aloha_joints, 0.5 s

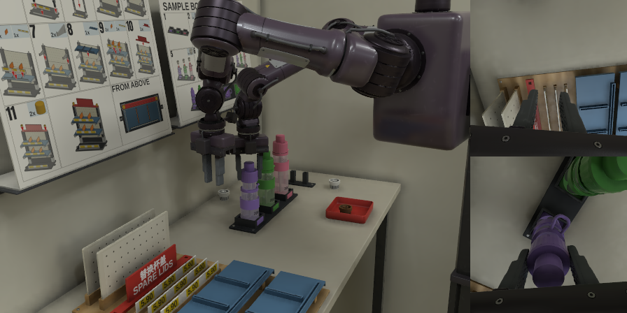R joints 97 -2 -122 62 -63 21 -159, 556 8 162, 0 0 -100, -69 -73 0, 50. L joints 113 43 -125 101 -68 12 55, 493 234 227, 0 0 -100, -100 1 0, 28. Torso joints 881. Base. Camera -309 1111 632, 61 -74 -28, -77 -63 -3
[1.969, 0.754, -2.185, 1.767, -1.182, 0.213, 0.961, 0.26, 1.689, -0.043, -2.138, 1.081, -1.100, 0.363, -2.776, 0.45, 0.881, 0.000, 0.000, 0.000]

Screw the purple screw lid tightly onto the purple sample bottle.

[1.969, 0.753, -2.185, 1.766, -1.182, 0.213, 0.961, 0.26, 1.626, -0.041, -2.087, 1.033, -1.136, 0.301, -2.527, 0.36, 0.881, 0.000, 0.000, 0.000]
